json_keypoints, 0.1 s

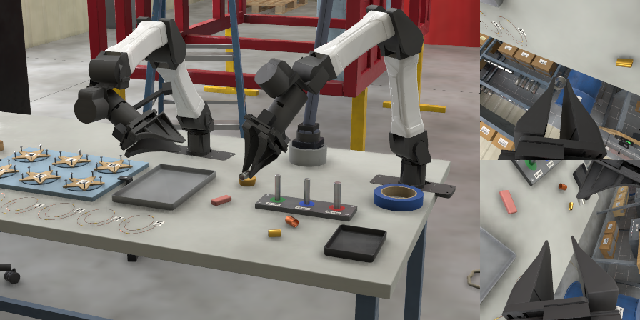R 453 -127 157, -1 83 -56, 32 53 78, 31. L 448 45 115, 62 -35 -70, 17 93 -32, 15. Camera 1900 754 667, -85 -43 -31, -45 89 0
{"right": {"points": [453.8, -226.5, 223.7, 444.8, -140.7, 136.5, 461.5, -113.4, 176.8]}, "left": {"points": [374.0, 87.2, 199.6, 451.1, 61.3, 109.6, 445.2, 28.7, 120.7]}}

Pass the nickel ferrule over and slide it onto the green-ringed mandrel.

{"right": {"points": [453.1, -207.9, 223.2, 440.6, -122.0, 136.5, 458.8, -94.7, 176.1]}, "left": {"points": [373.0, 109.2, 198.7, 437.2, 53.5, 112.3, 425.7, 25.9, 128.1]}}
